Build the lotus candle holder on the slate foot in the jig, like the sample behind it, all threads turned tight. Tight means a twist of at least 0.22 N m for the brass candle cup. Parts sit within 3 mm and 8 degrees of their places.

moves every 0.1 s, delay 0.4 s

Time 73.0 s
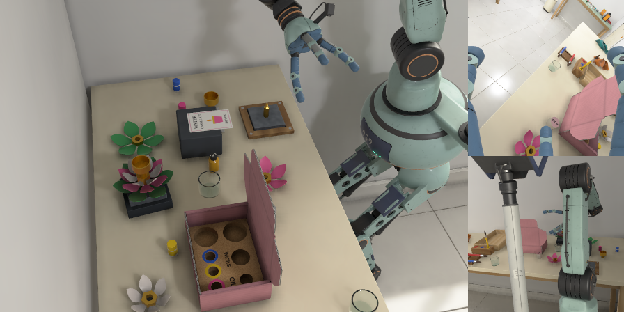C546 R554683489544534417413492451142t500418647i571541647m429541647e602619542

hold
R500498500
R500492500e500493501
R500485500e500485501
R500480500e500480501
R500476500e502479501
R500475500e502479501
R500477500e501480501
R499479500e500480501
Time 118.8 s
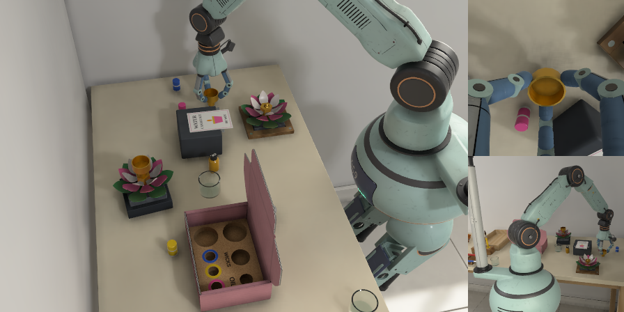C546 R486744548500600500535500406038t500474646i524513646m476513646e538621513

R549491482500493499500
R550498480500493499500
R548502481499494499500
R540506485499496499500
R529510490500498500500
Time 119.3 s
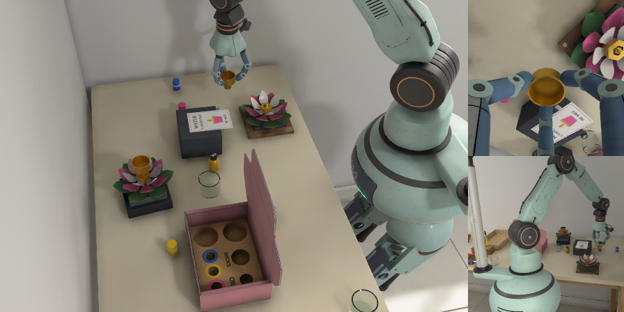C546 R501726543499600500544501410038t500474646i524513646m476513646e553604506

R517513494
R507512497
R502507499
R500502500500500499500
hold
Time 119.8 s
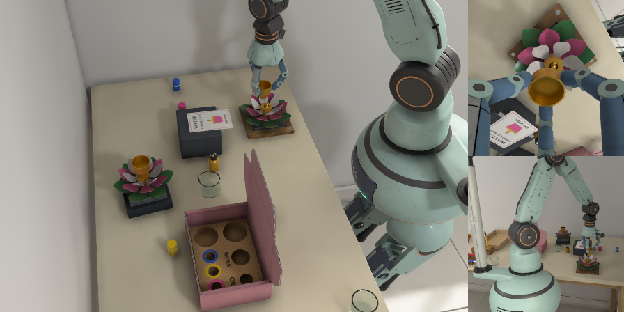C546 R524728535499600500552501415038t500474646i524513646m476513646e564596500

hold
R500500500
R500502500
R499504499
R499505499
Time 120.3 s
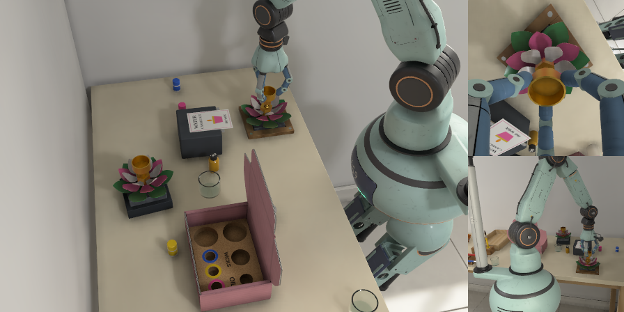C546 R526732534500600501552500415038t500474646i524513646m476513646e562597501

R500505500m515493494
hold
hold
hold
R500500500500507500500
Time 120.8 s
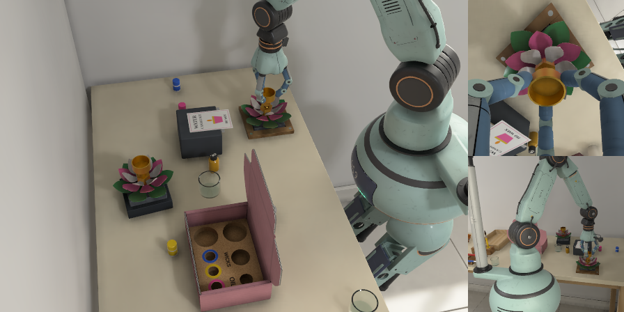C546 R526733534500600501552500415038t500474646i524513646m476513646e561598502

R500500500500516500500t500512496i485491494m516492494
R501500501500531500500
R501500501500546500500
R500501500500552500500
R500501500501553500500
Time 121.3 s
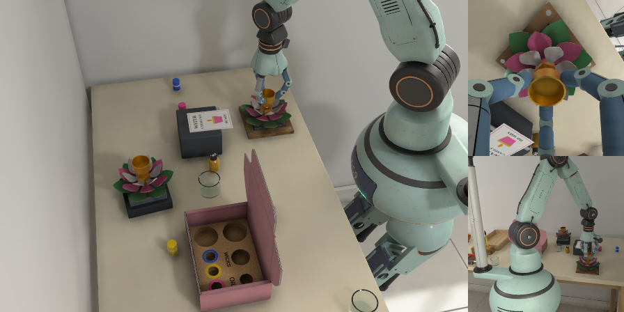C546 R526734534500600500546500411038t500474646i524513646m477514646e561598502

R500500500501553500500
R500500500500554500500i483492493m515491493
R500501500500554500500
R500501500500554500500
R500500500501553500500
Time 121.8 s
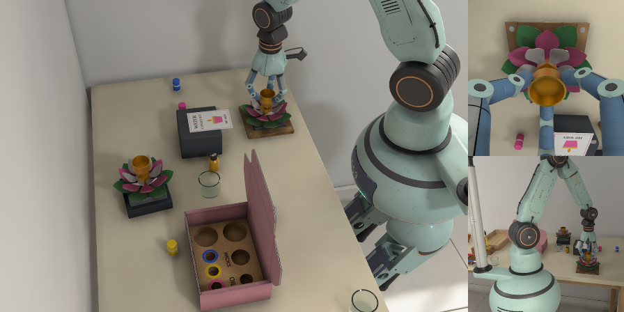C546 R526734534500600500461500408038t500474646i525513646m477514646e561598502

R500500500501554500500
R500501500500554500500
R499501501500554500500
R499500501500554500500
R499500500501554500500
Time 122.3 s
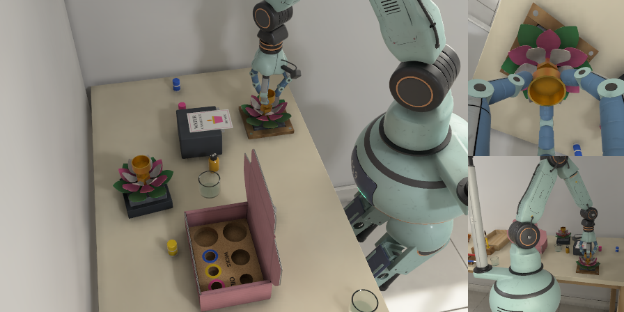C546 R526734534500600500401500485038t500474646i525513646m477514646e561598502

R499501501501554500500
R499501501501553500500t500512495i483494493
R499500501500553500500
R500500501500554500500
R500501501501554500500
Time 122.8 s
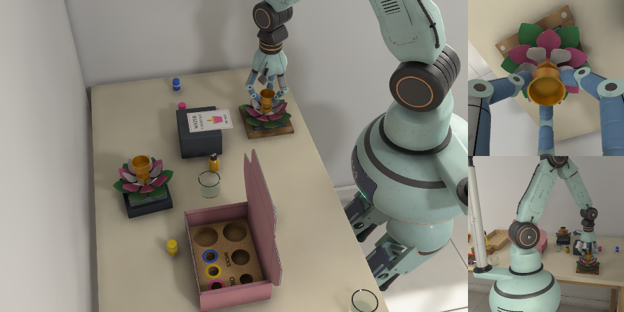C546 R526734534500600500444500583038t500474647i525512646m477513646e561598502

R500500501501554500500
R500500501501554500500
R500500501501553500500
R500500501500553500500
R500500501500554500500
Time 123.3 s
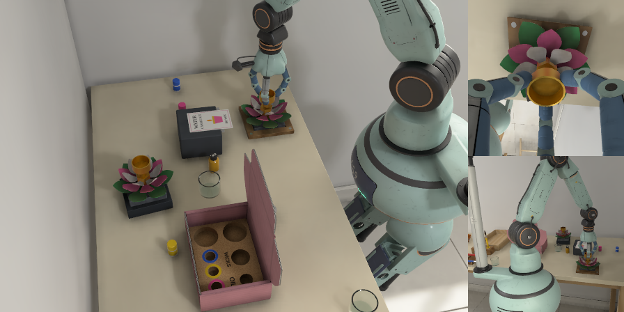C546 R526734534500600500531500595038t500473646i524513646m477513646e561598503

R500500501501554500500
R500501501501553499500t500509497i488495496m512493496
R500501501500553500500t500503499i496498499m504498499
R501500500500546500500t500499500i501500500m499500500
R501501500500508500500t500496500i503501500m498501500
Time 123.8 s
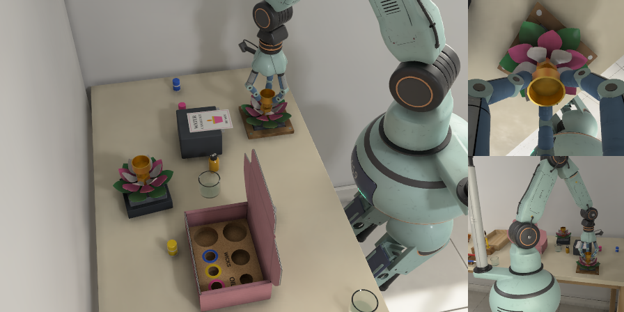C546 R526734534500600500597500523038t500474646i524513646m476513646e561598503

R500501500500467500500m498501500
R500500500500448500500t500498500i502501500
R500500500500445500500t500498500
R500500500500446500500i501501500m499501500
R500500500500445500500
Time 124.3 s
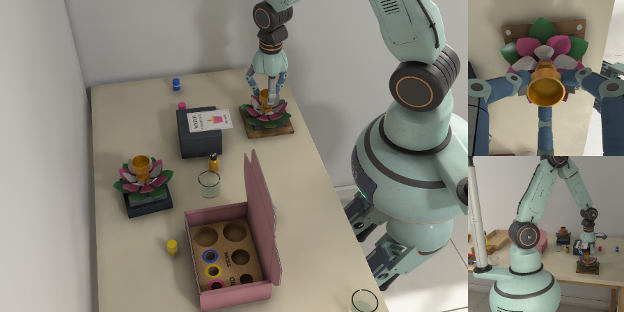C546 R526734534500600500598500480044t500470646i526514646m474514646e560598503

R500500500499445500500t500499500m499501500
R500500500499445500500
R500500500500445500500i501501501
R500500500500444500500m500501500
R500500500499445500500
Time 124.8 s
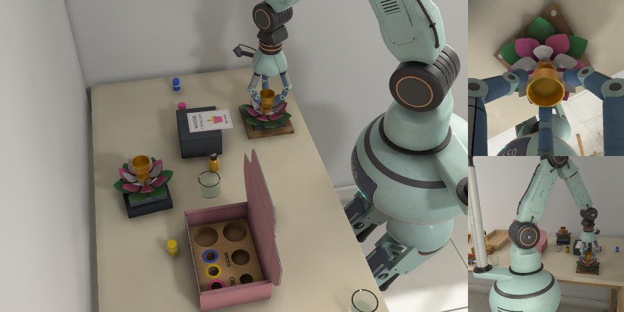C546 R526734534500600500574500567047t500468646i527515646m473515647e561598503

R500500500499445500500
R500500501500445500500
R500500500500444500500
R500500500499445500500
R500500500499445500500
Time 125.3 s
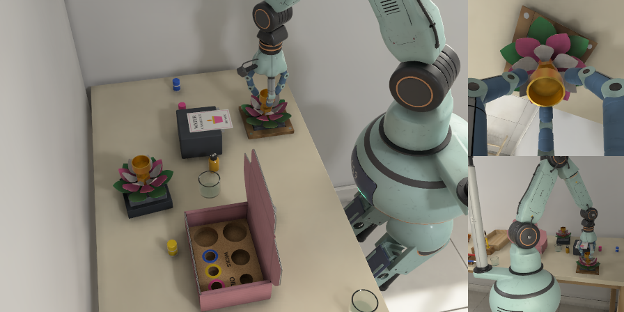C546 R526734534500600500480500598049t500468646i529516647m472516647e560598503

R500500500500445500500
R500500500500445500500
R500500500500445500500
R500500500499444500500
R500500500499444500500
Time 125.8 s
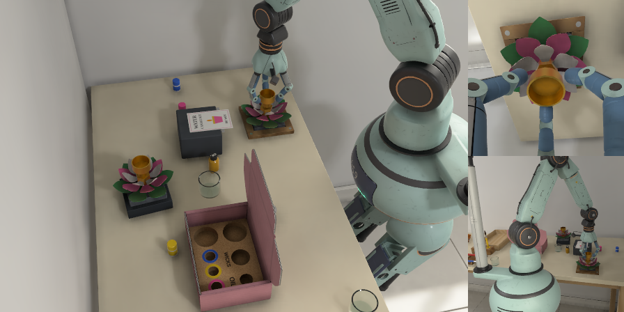C546 R526734534500600500405500532049t500468646i529516647m472516647e560598503

R500500500500445500500
R500500500500445500500
R500500500500445500500
R500500500500445500500
R500500500500445500500t500504500i495497500m504497500
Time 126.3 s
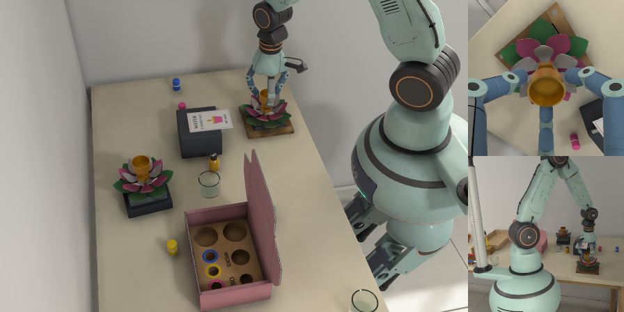C546 R526734534500600500432500427049t500468646i529516647m472516647e560598503

R500500500499445500500
R500500500499448500500t500504500i495497500m504497500
R500500500500467500500t500504500i495497500m501499500
Rt500502500i499500499m501501499
Rt500504499i493495497m508497498
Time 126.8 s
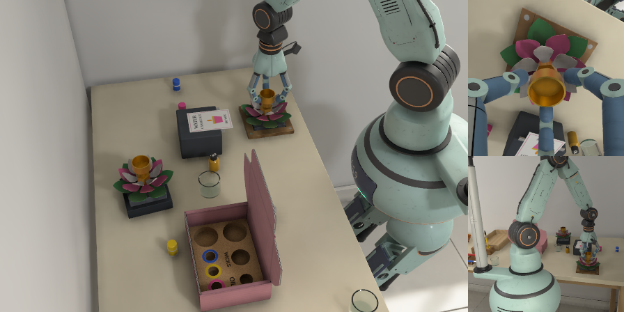C546 R526734534500600500518500402045t500470646i527515647m474515647e560598503

R500500500500500500500t500509497i488492494m514493495
hold
R500500500500504500500t500509497i488492495
R500500500500523500500m512493495
R500500500500544500500i487492495
R500500500500553500500m512491495
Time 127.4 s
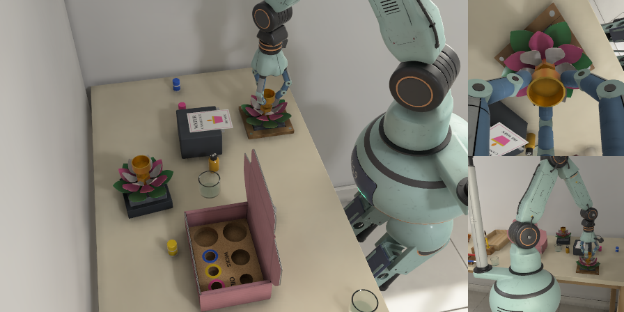C546 R526734534500600500555500416039t500473646i523514646m476514646e560598503

R500500501501555500500t500511496i484492494m513490494
R500500501501556500500t500512495i483492493m515489493
R500500500500555500500t500512495i483491492
R500500500500555500500
R500499501500555500500
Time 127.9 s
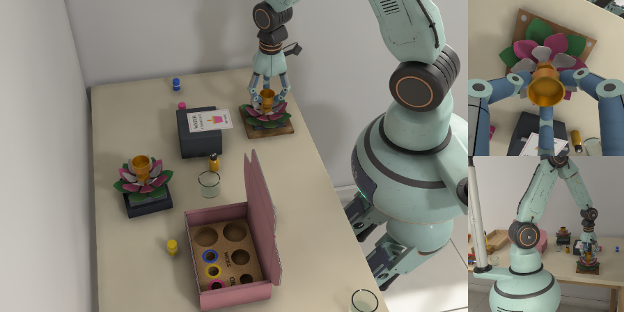C546 R526734534500600500482500402038t500473646i524513647m477514646e560598503

R500499501500555500500
R500500501501555500500
R500500500501556499500
R500499500500556500500
R500500501500556500500
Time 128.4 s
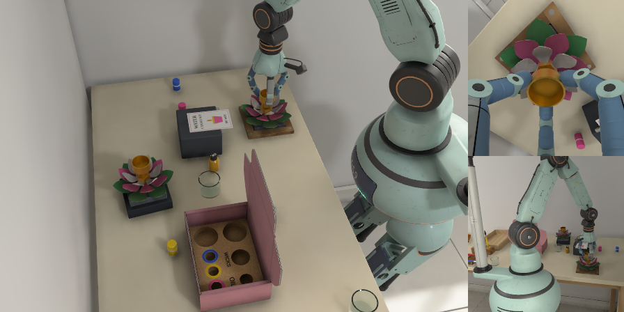C546 R526734534500600500410500455038t500473646i523513646m477514646e561598503

R500500501500556500500i483492493m514488493
R500499500501555500500
R500499500501555500500
R500500500500555500500
R501500500500555500500
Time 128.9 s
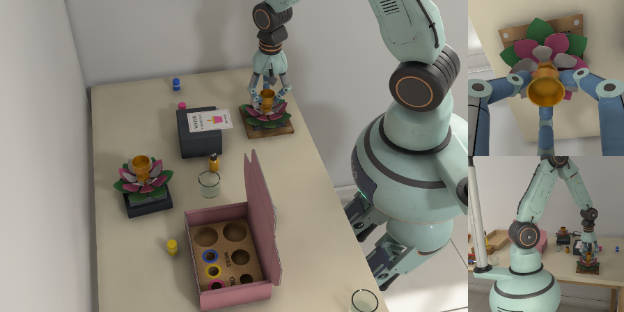C546 R526734534500600500417500556038t500473646i524512646m477513646e560598503

R501499500500555500500
R500499500500555500500
R500500500501556500500
R500500500501556500500
R500499500500556500500
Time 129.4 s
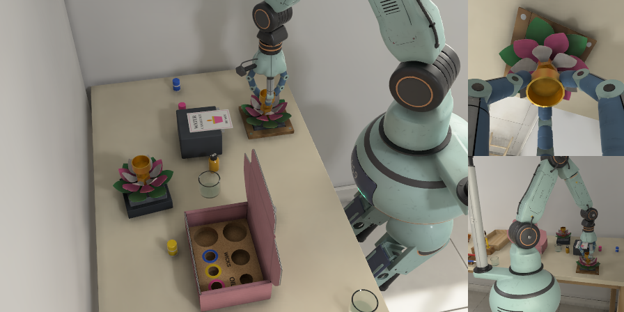C546 R526734534500600500505500600038t500472646i523513646m476512646e560598503

R500500500500555500500
R500500500501555500500
R500499499501555499500t500510496i489494495m512492495
R500499500500556500500t500503499i496498499m504497499
R500500500500547500500t500499500i501500500m499500500
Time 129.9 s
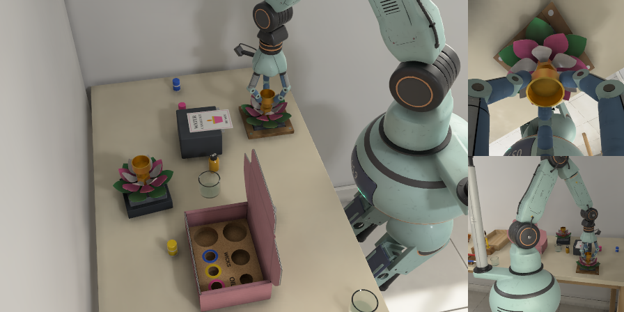C546 R526735534500600500589500545038t500472646i522513646m476512646e560598503

R500500500500509500500t500497500i502501500m497501500
R499500500500468500500t500496500i503502500m497501500
R500500500500448500500
R500500500500445500500t500499500
R500500500500445500500i502501500m499501500
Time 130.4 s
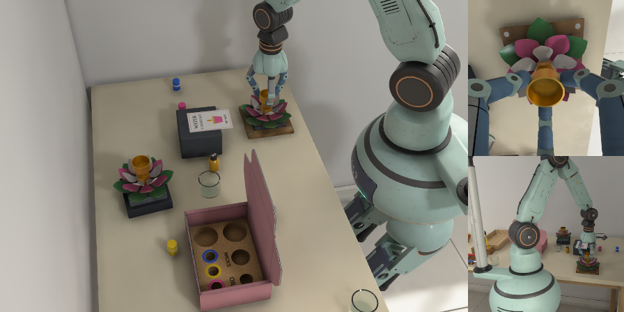C546 R526734534500600500591500458041t500471646i524514647m474514647e560598503

R500500500499444500500m500502500
R500500500499444500500
R500500500500445500500
R500500500500445500500t500499500
R500500500499445500500
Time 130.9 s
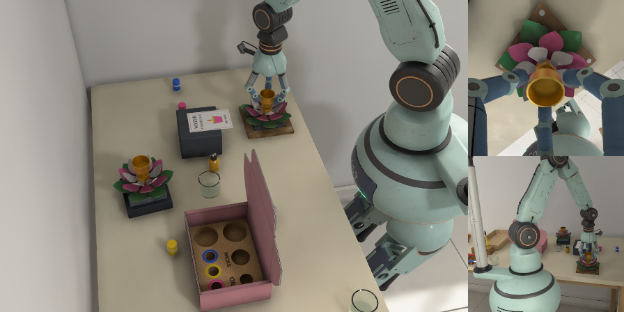C546 R526734534500600500587500550047t500468646i527516647m472515647e560598503

R500500500499445500500
R500500500499445500500
R500500500500445500500
R500500500500445500500
R500500500499445500500
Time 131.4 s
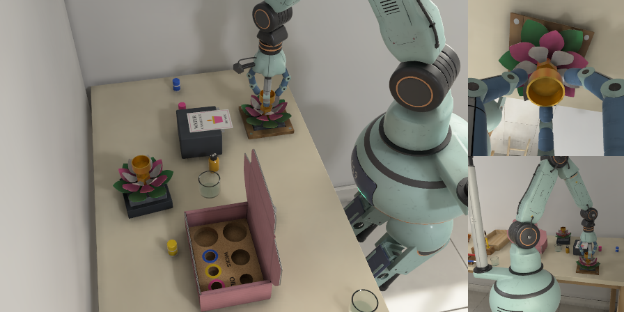C546 R526734534500600500501500600049t500467646i528516647m472516647e560598503

R500500500499445500500
R500500500500444500500
R500500500500445500500
R500500500499445500500
R500500500499445500500
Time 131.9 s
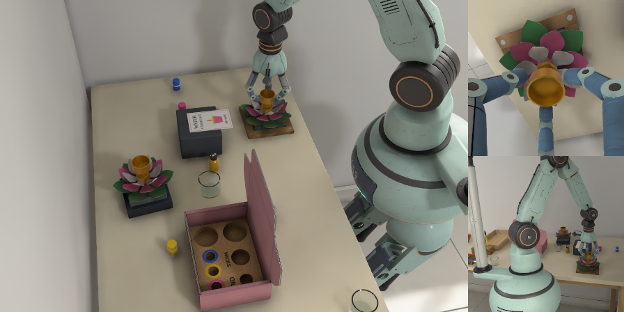C546 R526734534500600500414500551049t500467646i528516647m472516647e560598503

R500500500500445500500
R500500500500445500500
R500500500500445500500
R500500500500445500500
R500500500499445500500
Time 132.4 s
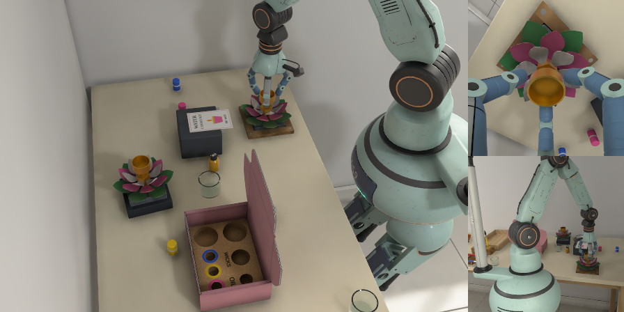C546 R526734534500600500413500451049t500467646i528516647m472516647e560598503

R500500500499444500500t500505500i495497500m505497500
R500500500500445500500t500510500
R500500500500449500500t500504500m505497500
R500500500500468500500i499499499m502499499
R500500500500489500500t500504498i493495497m508496497
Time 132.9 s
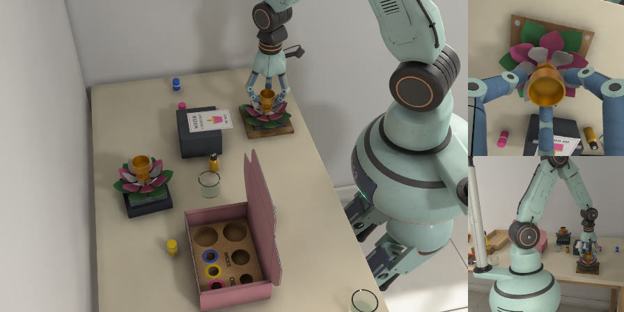C546 R526734534500600500498500400049t500467646i528516647m472516647e560598503

Rt500510496i487492494m514493494
Rm514493494
R500500500500504500500t500511496i485491494m516492493
R500499500500523500500t500512495i484490493m517491492
R500499500500544500500
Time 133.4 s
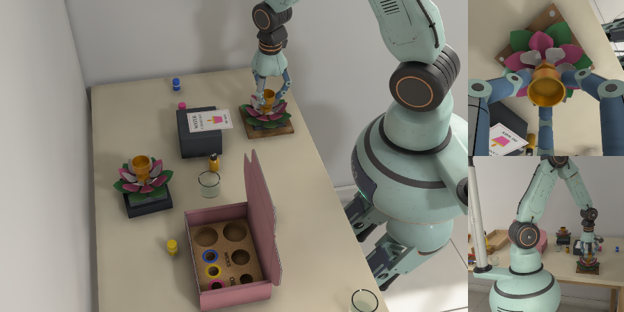C546 R526734534500600500555500416040t500472646i524514646m475514647e560598503

R500499500500554500500
R500499500501555500500t500512496m516490493
R500499500501555500500
R500499500500555500500
R500499500500555500500
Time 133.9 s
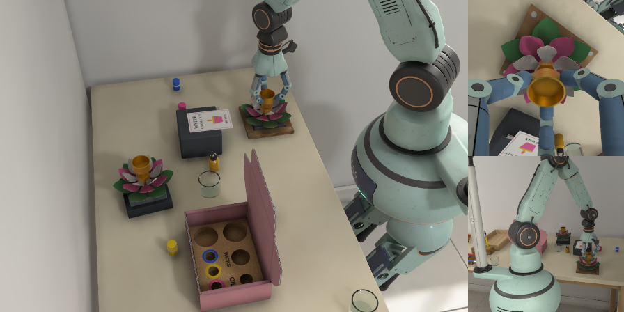C546 R526735534500600500513500401038t500473646i524513646m477514646e560599503

R500499500501555500500
R500499500501555500500
R500500500500555500500i483493493m515489493
R500500500500555500500
R500499500501556500500
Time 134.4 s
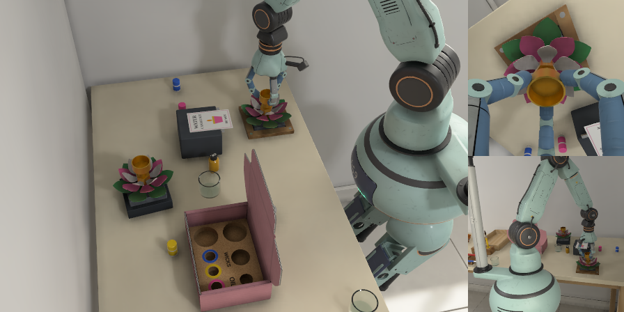C546 R526735534500600500421500438038t500473646i524513646m477514646e560599503

R500499500501556500500
R500500500500555500500
R500500500500555500500
R500499500501555500500
R500499500501555500500
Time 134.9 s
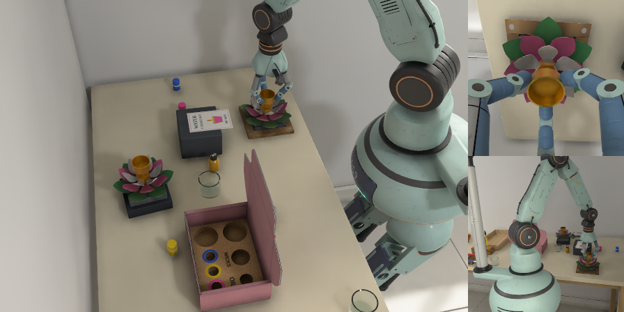C546 R526735534500600500407500537038t500473646i524513646m477513646e560599503

R500500500500556500500
R500500501500556500500
R500499500501555500500
R500499500501555500500
R500500500500555500500
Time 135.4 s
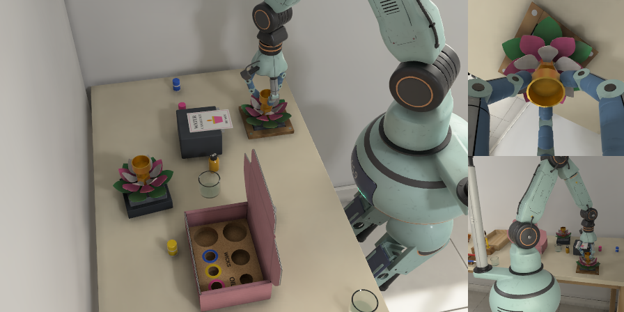C546 R526735534500600500485500599038t500473646i523513646m476513646e560599503

R500500500500555500500
R500499500501555500500
R500499500501555499500
R500500500500556500500t500510497i488494496m512492495
R500500500500556500500t500503499i496498499m504497499
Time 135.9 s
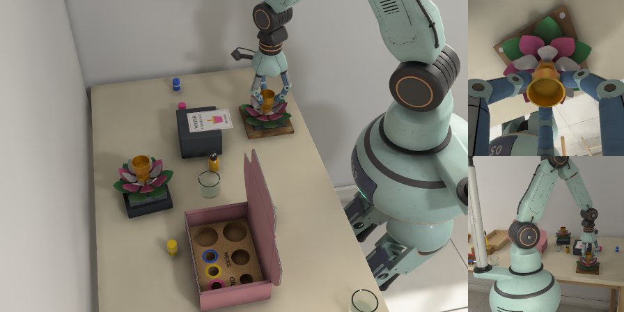C546 R526735534500600500578500563038t500473646i523513646m476513647e560599503

R500499500500547500500t500499500i501500500m499500500
R500500500500509500500t500497500i502501500m497501500
R500500500500468500500t500496500i503502500m497501500
R500500500500448500500
R500500500500445500500t500499500m498501500
